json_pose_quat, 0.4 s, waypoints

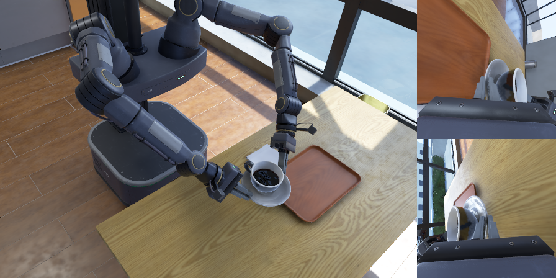R 668 -64 62, 51 60 -62, -10 -67 -74, 7. L 676 91 65, 53 -59 -61, 3 -71 71, 7. Camera 1068 -629 945, -52 50 -69, 66 75 5
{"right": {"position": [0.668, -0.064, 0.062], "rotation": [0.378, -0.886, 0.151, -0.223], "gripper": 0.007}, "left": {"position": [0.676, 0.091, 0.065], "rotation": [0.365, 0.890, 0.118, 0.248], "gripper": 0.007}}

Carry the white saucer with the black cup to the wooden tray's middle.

{"right": {"position": [0.704, 0.053, 0.058], "rotation": [0.375, -0.888, 0.149, -0.221], "gripper": 0.000}, "left": {"position": [0.712, 0.203, 0.059], "rotation": [0.359, 0.891, 0.116, 0.254], "gripper": 0.000}}
